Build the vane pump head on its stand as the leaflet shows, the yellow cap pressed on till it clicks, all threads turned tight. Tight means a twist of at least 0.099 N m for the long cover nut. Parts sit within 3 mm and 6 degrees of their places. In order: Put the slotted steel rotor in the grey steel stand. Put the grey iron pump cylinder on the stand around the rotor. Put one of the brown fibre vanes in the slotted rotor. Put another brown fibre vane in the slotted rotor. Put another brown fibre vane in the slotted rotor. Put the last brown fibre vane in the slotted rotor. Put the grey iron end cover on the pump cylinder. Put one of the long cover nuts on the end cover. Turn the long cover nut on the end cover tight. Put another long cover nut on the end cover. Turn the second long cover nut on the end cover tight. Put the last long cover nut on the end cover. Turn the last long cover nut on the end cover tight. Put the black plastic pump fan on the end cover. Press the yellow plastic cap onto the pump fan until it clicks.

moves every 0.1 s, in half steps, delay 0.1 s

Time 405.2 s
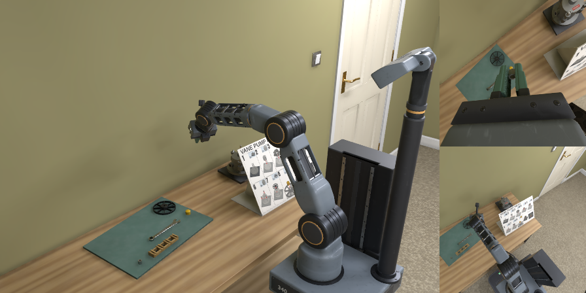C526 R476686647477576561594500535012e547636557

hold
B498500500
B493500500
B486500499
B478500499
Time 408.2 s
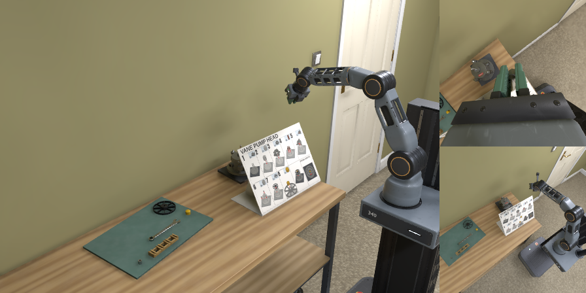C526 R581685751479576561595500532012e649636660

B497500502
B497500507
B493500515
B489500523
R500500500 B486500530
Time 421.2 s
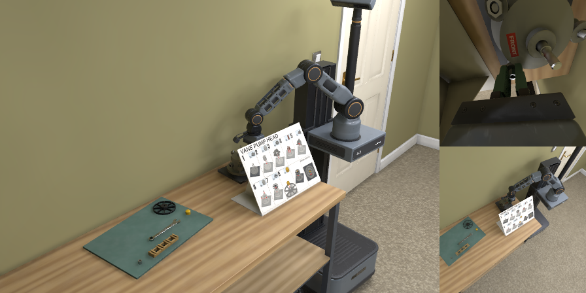C526 R537751741501600501440500580012e602653763

R500498500500504500500
hold
R500498500500500500510
R500498500500500500509
R500500500500494500500
R500500500500456500500
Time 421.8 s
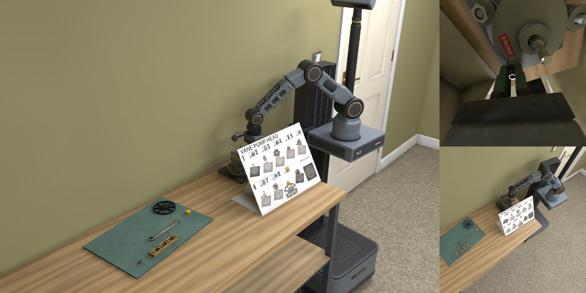C526 R537751741501600501448500586012e602653763

R500500500500414500500
R500500500500396500500
R500500500500392500500
R500500500500392500500
R500500500500392500500
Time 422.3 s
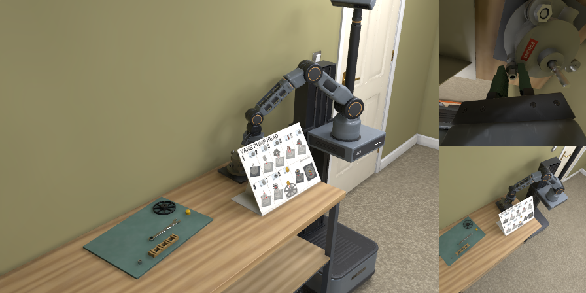C526 R536751741500600500402500520021e602653763

R501500501501392499500
R503500500501394499500
R501500499500394500500
R500500500500392500500
R500500500500392500500
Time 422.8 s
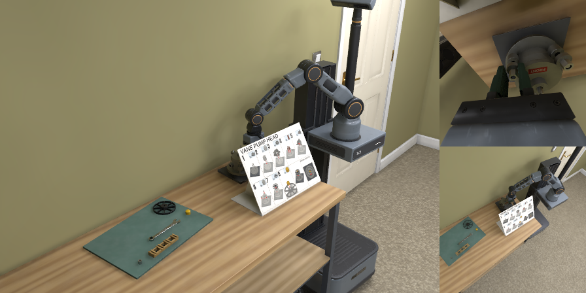C526 R537751741500600500430501428021e602653763

R500500500500392500500
R500500500500392500500
R500500500501392499500
R500500500501392499500
R500500500500392500500
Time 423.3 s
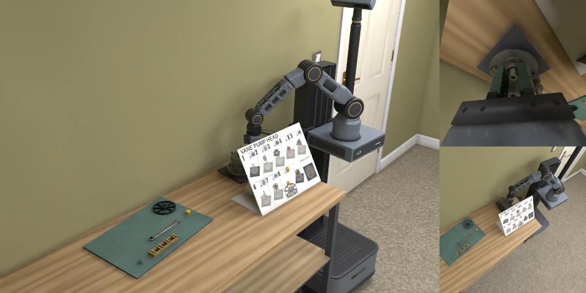C526 R537751741501600501524500403021e602653763

R500500500500394500500
R500500500500394500500
R500500500500392500500
R500500500500392500500
R500498500500392500500
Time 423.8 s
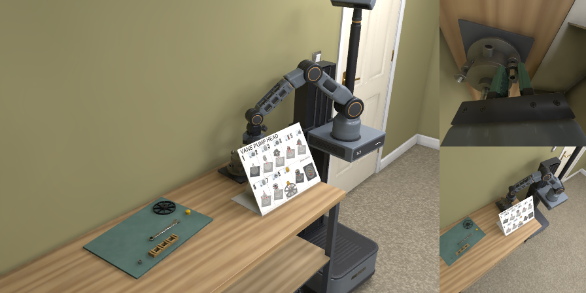C526 R537752741501600500597499477021e602653763

R500500500501392501500
R500500500501392501500
R500500500500392500500
R500500500500394500500
R500500500500400500500
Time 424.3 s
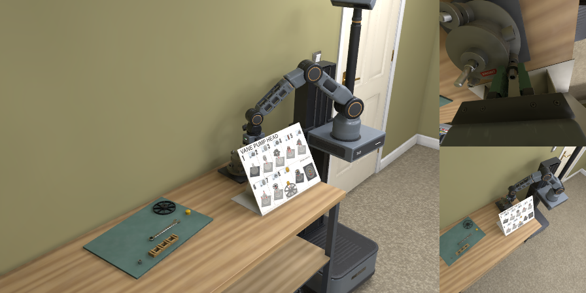C526 R536752741500600500571500570021e602653763

R501498499500436500500
hold
R500500500
R500500500500500500479
hold
R500500500
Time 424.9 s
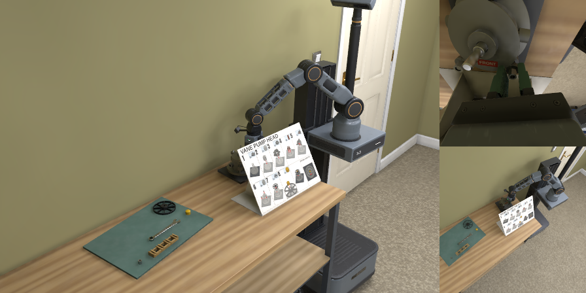C526 R537751741500600500548500588021e602653763

hold
hold
hold
R500500500500508500500
R500500500500546500500
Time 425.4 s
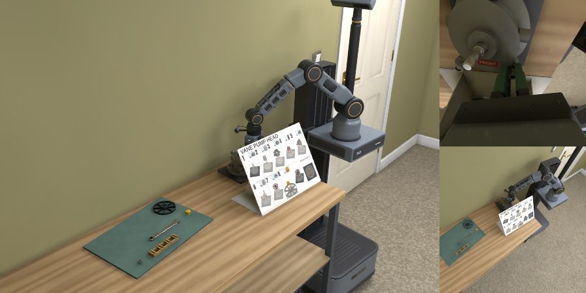C526 R537751741500600500549500587012e602653763

R500500500500586500500
R501500501500604500500
R501500501500606500500
R501500501500606500500
R501500501500608500500
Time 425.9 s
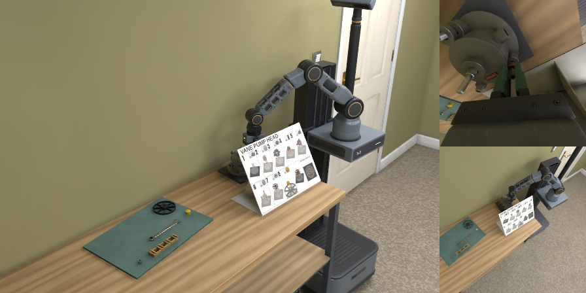C526 R536751741500600500597500523012e602653763

R501500501500608500500
R501500501500608500500
R501500501500608500500
R501500501500608500500
R501500501499608501500
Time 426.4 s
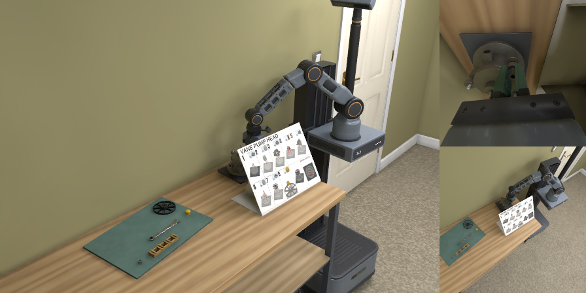C526 R536751741501600501572500430012e602653763

R501500501499608501500
R501500501500606500500
R503500500499606499500
R503500500500608500500
R503500500500608500500
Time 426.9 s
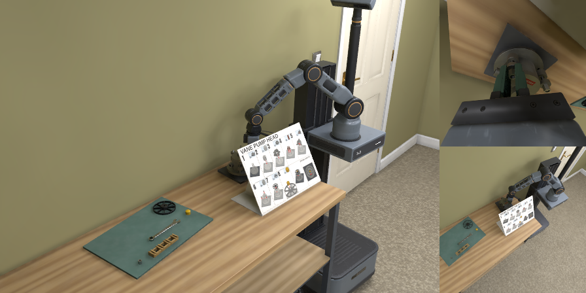C526 R536752741501600501479501402012e602653763

R503500500499608501500
R503500500499608501500
R503500500500608500500
R503500500499608499500
R501500499499608501500
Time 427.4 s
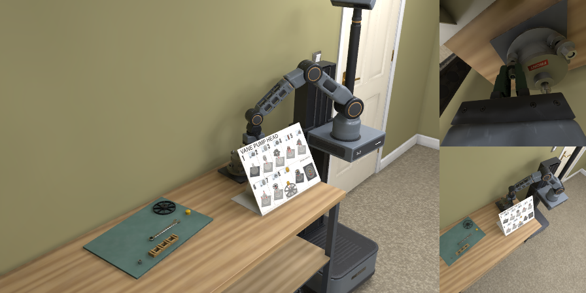C526 R536752741501600501406501465012e602653763

R501498499499608501500
R501498499499606501500
R501498499500606500500
R500498500500608500500
R500498500499602501500
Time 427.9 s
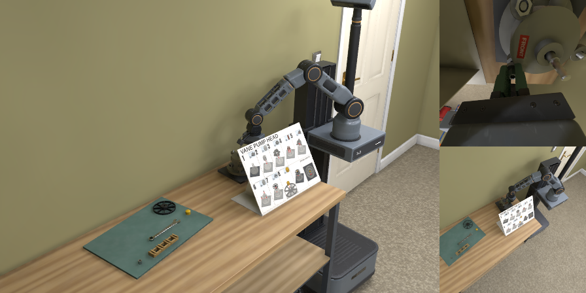C526 R537752741501600501420500560012e602653763

R500498500499564501500
hold
hold
R500498500500500500500
hold
R500498500500500500510
R500500500500500500509
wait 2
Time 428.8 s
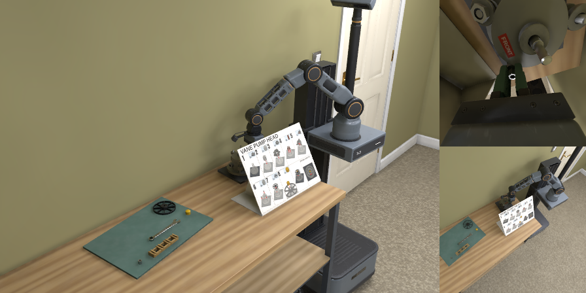C526 R537752741501600500449500586012e602653763

hold
hold
R500500500500492500500
R500500500500454500500
R500500500500416500500
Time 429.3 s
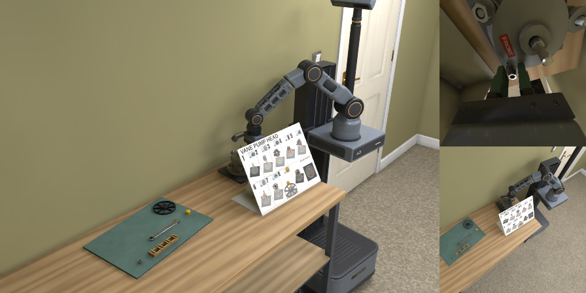C526 R536752741501600500443500582021e602653763

R501500499500398500500
R501500499500392500500
R500500500500392500500
R500500500500392500500
R500500500500392500500
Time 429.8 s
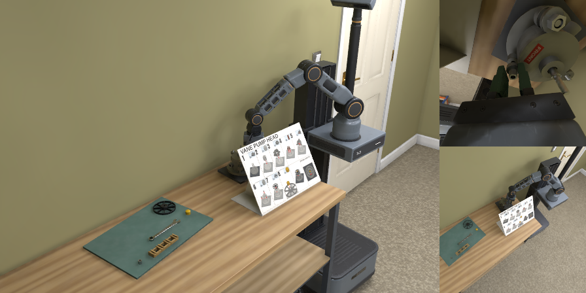C526 R537752741501600500400501501021e602653763

R500500500500392500500
R500500500501392501500
R500500500501392501500
R500500500501392499500
R501500501501394499500
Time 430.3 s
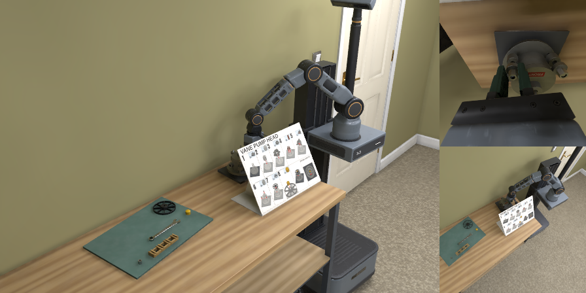C526 R537752741500600500446500416021e602653763

R501500501500394500500
R500498500500392500500
R500500500501392499500
R500500500501392499500
R500500500500392500500
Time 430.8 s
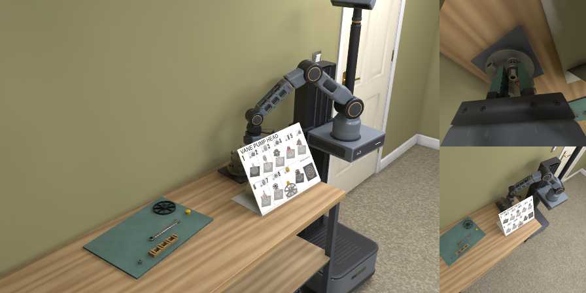C526 R537752741501600501542500409021e602653763

R500500500500392500500
R500500500500394500500
R500500500500394500500
R500500500500392500500
R500500500500392500500
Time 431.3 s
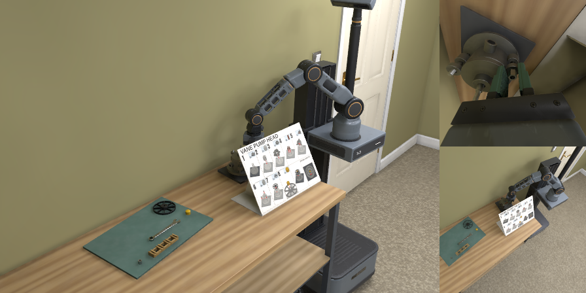C526 R537752741501600500599499487021e602653763

R500500500500392500500
R500500500500392500500
R500500500501392501500
R500500500501400501500
R501498499500438500500
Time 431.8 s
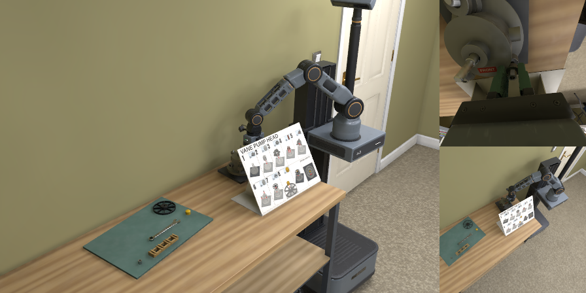C526 R536752741500600501564499577021e602653763

R500498500500478500500
R500500500
R500500500500500500479
hold
hold
hold
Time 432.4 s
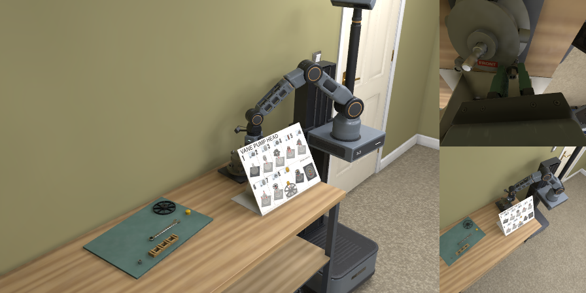C526 R537752741500600500549499587018e602653763

hold
hold
R500500500500508500500
R500500500500544500500
R500500500500584500500
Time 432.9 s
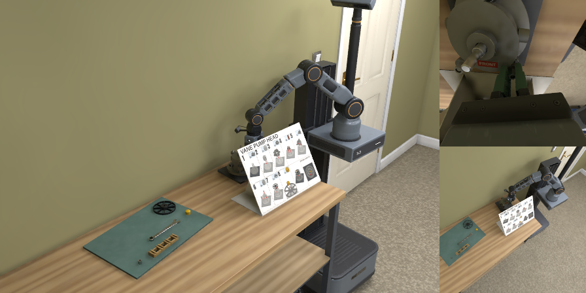C526 R536752741500600500554499584012e602653763

R501500501500604500500
R501500501500608500500
R501500501500608500500
R501500501500608500500
R501500501499608501500
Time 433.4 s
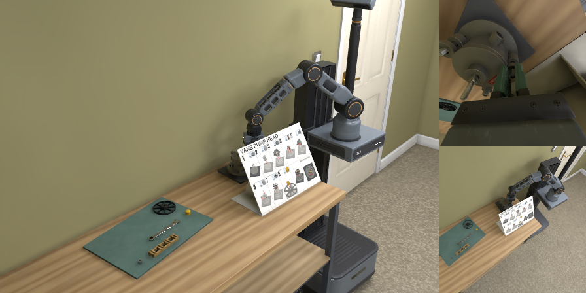C526 R536752741501600501600499503012e602653763

R501500501499608501500
R501500501500608500500
R501500501500606500500
R501500501500606500500
R501500501499608499500
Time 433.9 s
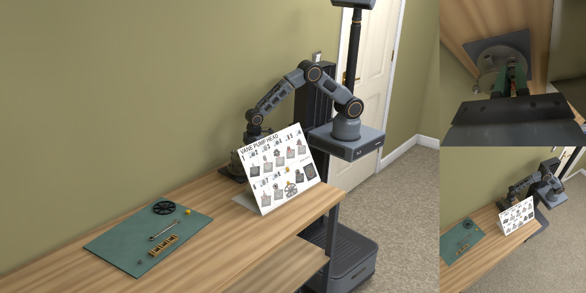C526 R536752741501600501548501412012e602653763

R501500501499608501500
R501500501499608501500
R501500501500608500500
R503500500500608500500
R503500500500608500500
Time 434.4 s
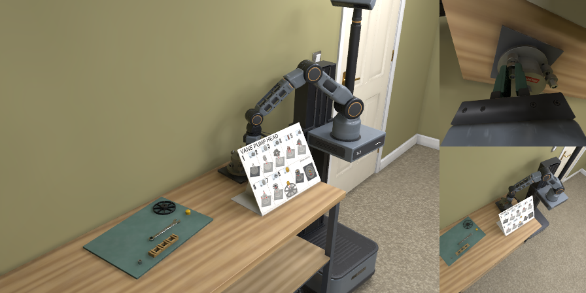C526 R536752741500600501451501413012e602653763

R503500500500608500500
R501500501499608501500
R501500501499608501500
R500498500500606500500
R500498500500606500500
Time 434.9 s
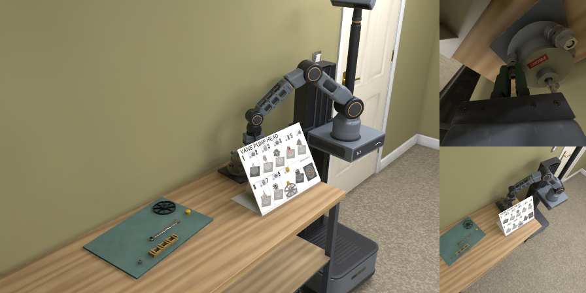C526 R536752741500600501401501485012e602653763

R501498499499608501500
R500498500499608501500
R500498500499608501500
R500498500499600501500
R500498500500562500500
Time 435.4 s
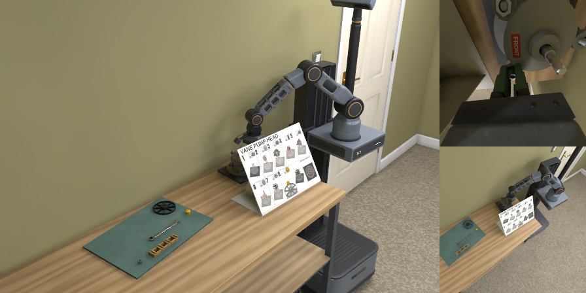C526 R536752741501600501434500575012e602653763

R500498500500524500500
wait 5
R500496500
hold
hold
R500496500500500500510
R500498500500500500509
hold
hold
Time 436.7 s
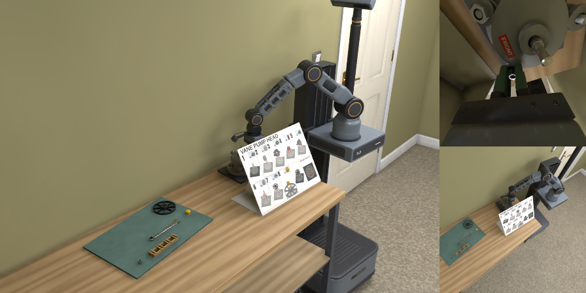C526 R536752741501600501449500586012e602653763

hold
hold
R503502500500476500500
R503502500500432500500
R500500500500402500500
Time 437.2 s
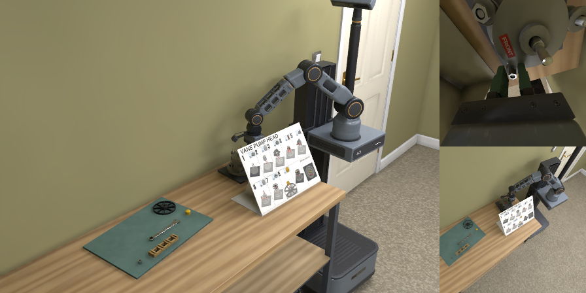C526 R537752741501600501443500582021e602653763

R500500500500394500500
R500500500500392500500
R500500500500392500500
R500500500500392500500
R500500500501392499500
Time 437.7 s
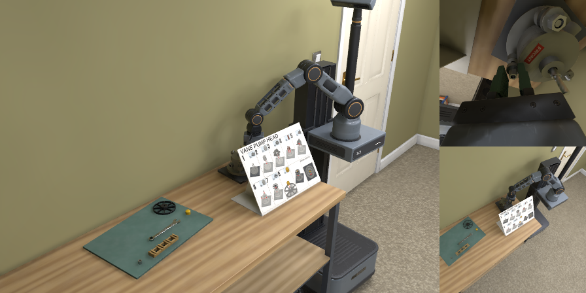C526 R537752741500600500400500500021e602653763

R500500500501394499500
R500500500500394500500
R500500500500392500500
R500498500500392500500
R500500500500392500500
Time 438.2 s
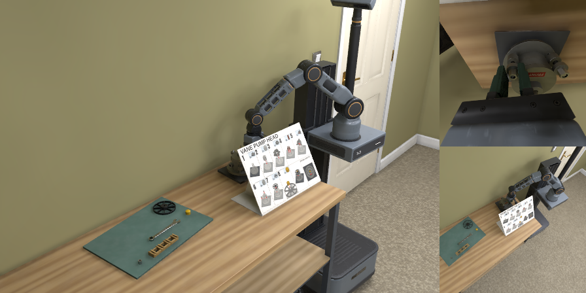C526 R537752741501600500446501416021e602653763

R500500500500392500500
R500500500500392500500
R500500500500392500500
R500500500500394500500
R500500500501394501500
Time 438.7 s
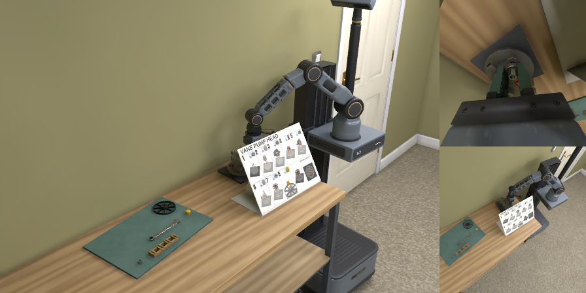C526 R536752741501600500543500410021e602653763

R500498500501392501500
R501498499501392499500
R501500501501392499500
R500502500500392500500
R500500500500392500500
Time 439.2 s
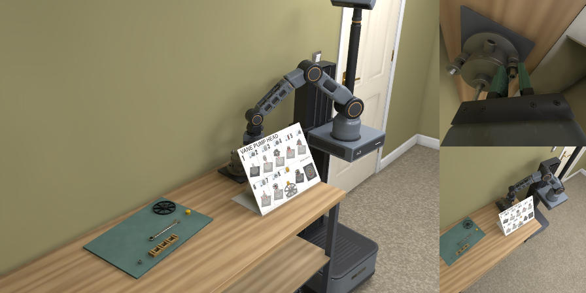C526 R537752741501600501600499498021e602653763

R500500500500392500500
R500500500500394500500
R500500500500394500500
R500498500500416500500
R500498500500458500500
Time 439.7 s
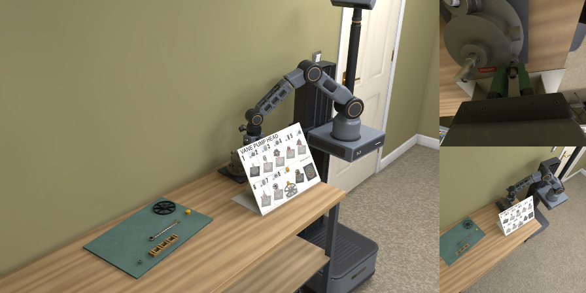C526 R537752741501600500564499577021e602653763

R500500500
hold
R500500500500502500479
hold
hold
hold
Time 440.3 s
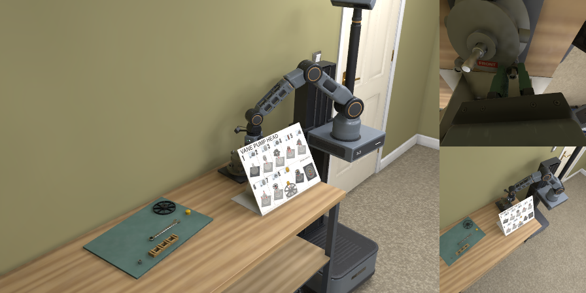C526 R537752741501600500549499587021e602653763

hold
hold
R501500501500524500500
R501500501500566500500
R501500501500596500500
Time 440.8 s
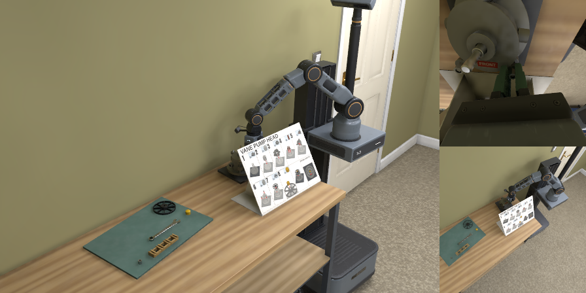C526 R536752741501600500555499584012e602653763

R501500501500606500500
R501500501500608500500
R501500501500608500500
R501500501500608500500
R501500501500608500500
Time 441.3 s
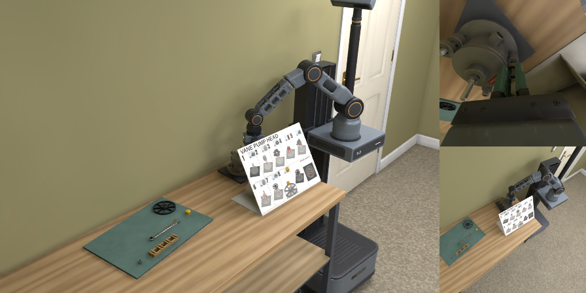C526 R536752741501600500600499504012e602653763

R501500501500608500500
R501500501500608500500
R501500501500608500500
R501500501500608500500
R501500501500608500500
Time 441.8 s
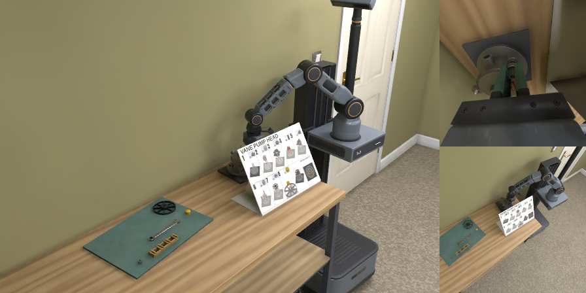C526 R536752741501600501557500418012e602653763

R501500501499608501500
R503498500499608501500
R503498500500608500500
R503498500500608500500
R501498501500608500500
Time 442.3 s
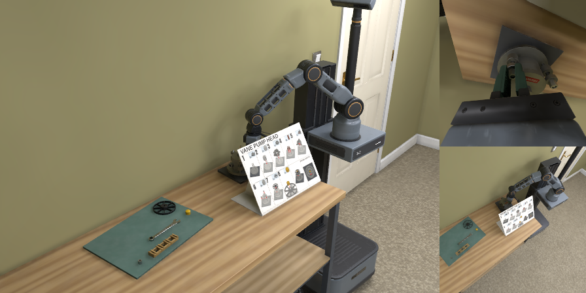C526 R536752741500600501451501413012e602653763

R501498501500608500500
R501498501500608500500
R501498501499608501500
R501498499499608501500
R501498499500608500500
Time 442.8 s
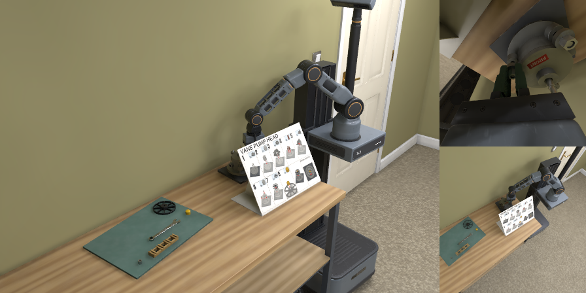C526 R536752741500600501400500495012e602653763

R501498499500606500500
R500498500500606500500
R500498500499608501500
R500498500499584501500
R500498500500542500500
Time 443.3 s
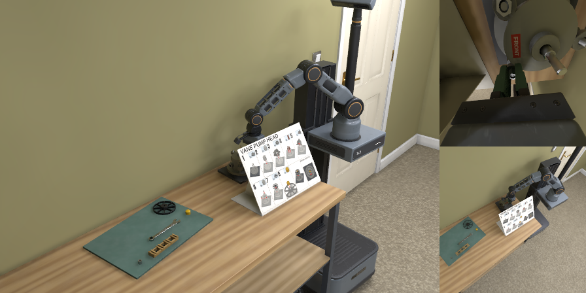C526 R536752741501600501434500575012e602653763

hold
hold
R500498500500498500510
R500498500500500500509
R500500500500500500500
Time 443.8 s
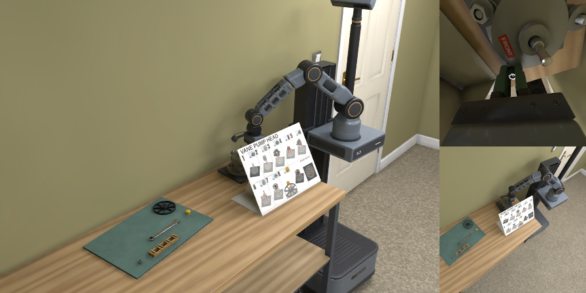C526 R536752741501600501449500586012e602653763

hold
hold
hold
R503500500500492500500
R503500500500456500500
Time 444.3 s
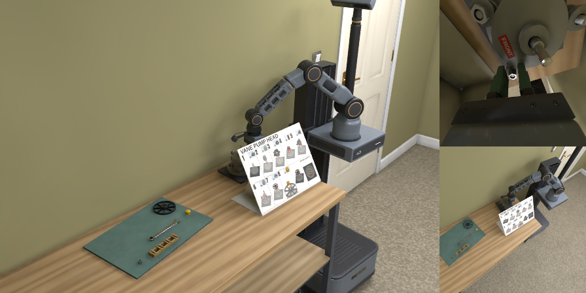C526 R536752741501600501449500586021e602653763

R500500500500416500500
R500500500500396500500
R500500500500392500500
R500500500500392500500
R500500500501392499500
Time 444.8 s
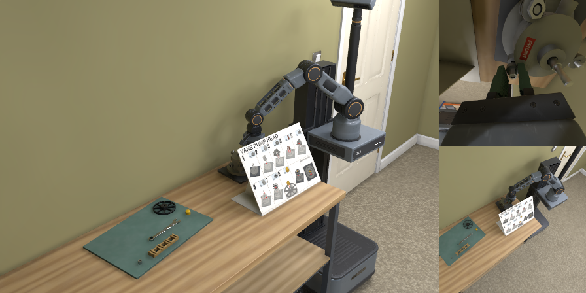C526 R537752741500600500405500530021e602653763

R500500500501392499500
R500500500500392500500
R500500500500394500500
R500500500500394500500
R500500500500392500500
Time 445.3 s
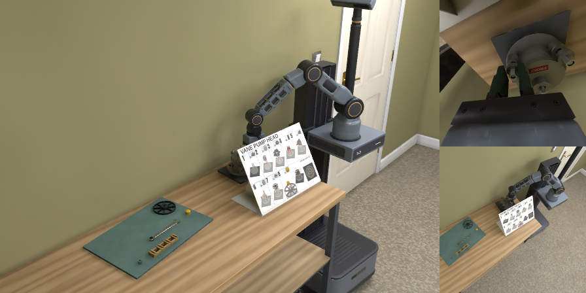C526 R537752741501600501423501436021e602653763

R500500500500392500500
R500498500500392500500
R500498500500392500500
R500500500500392500500
R500500500500392500500
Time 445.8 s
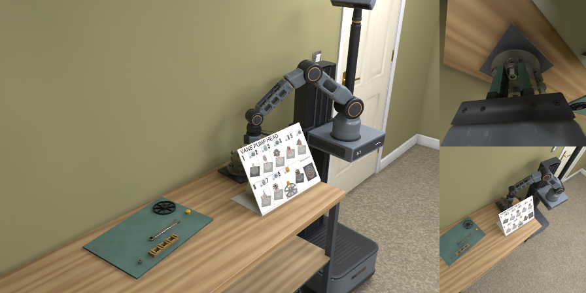C526 R537752741501600500524500403021e602653763

R500500500501392501500
R500500500501394501500
R501500499501394499500
R500500500501392499500
R500500500500392500500
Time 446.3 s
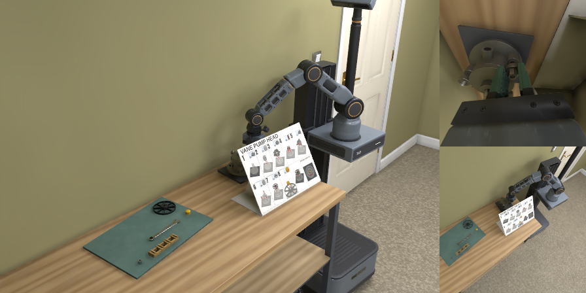C526 R537752741501600500591500458021e602653763

R501500501500392500500
R500500500500392500500
R500500500500392500500
R500500500500392500500
R500498500501400501500
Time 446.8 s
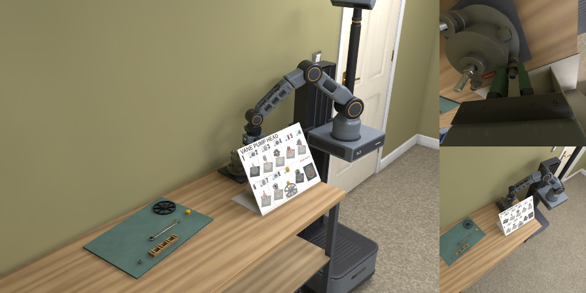C526 R537752741501600500584499555021e602653763

R500500500501438501500
R500500500500478500500
hold
R500500500500500500479
hold
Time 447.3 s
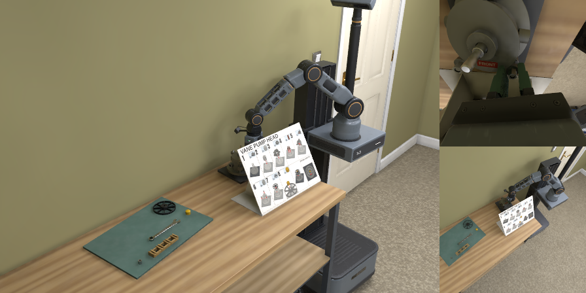C526 R537752741500600501549499587021e602653763

hold
hold
hold
hold
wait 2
R500500500500508500500
